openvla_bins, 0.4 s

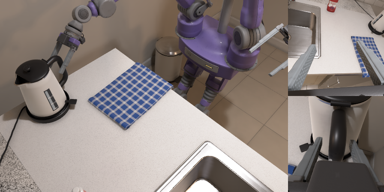R -356 -114 1016, -44 90 2, -84 -42 34, 54. L 358 -105 758, -77 62 14, -61 -78 14, 80. Camera 870, 0 -63 -78

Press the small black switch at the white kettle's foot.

167 119 153 131 138 135 68 128 128 128 128 128 128 255
